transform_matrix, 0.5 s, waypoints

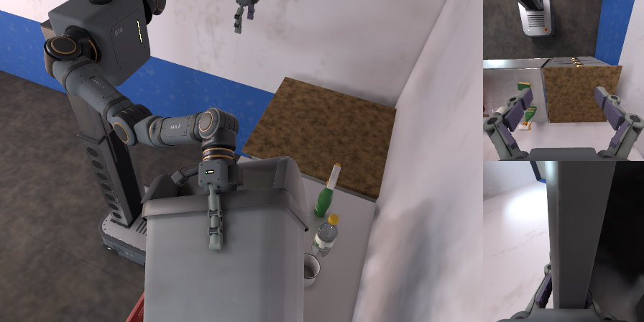R 722 -553 576, 40 -84 -38, 23 49 -84, 3. L 404 335 497, 0 0 -100, 0 100 0, 106. Camera 860 -841 1161, -22 62 -75, 92 39 5
right matrix: -0.888 0.229 0.398 0.722 -0.248 0.490 -0.835 -0.553 -0.386 -0.841 -0.379 0.576; gripper: 0.003
left matrix: -1.000 0.002 -0.002 0.404 0.002 1.000 0.003 0.335 0.002 0.003 -1.000 0.497; gripper: 0.106

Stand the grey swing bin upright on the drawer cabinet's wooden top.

right matrix: -0.853 0.308 0.421 0.710 0.088 0.881 -0.465 -0.482 -0.514 -0.360 -0.779 0.598; gripper: 0.000
left matrix: -1.000 0.001 0.000 0.402 0.001 1.000 0.001 0.336 0.000 0.001 -1.000 0.498
